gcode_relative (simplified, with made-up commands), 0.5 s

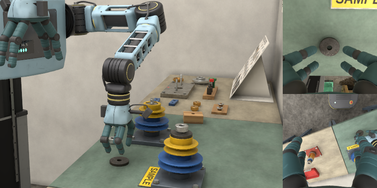R 355 -208 1172, 0 0 -100, 0 100 0, 112, tips 19 -66 131, 19 66 131, -19 66 131, -19 -66 131. L 424 18 898, 0 0 -100, 34 -94 0, 46, tips 19 31 115, 19 -31 115, -19 -31 115, -19 31 115. Base. Camera 1060 -793 1302, -55 80 -23, 82 57 1

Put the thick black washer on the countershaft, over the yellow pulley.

T2 G91 G1 X0.7 Y1.5 Z-10.4 A0.0 B0.0 C0.0 S45.6
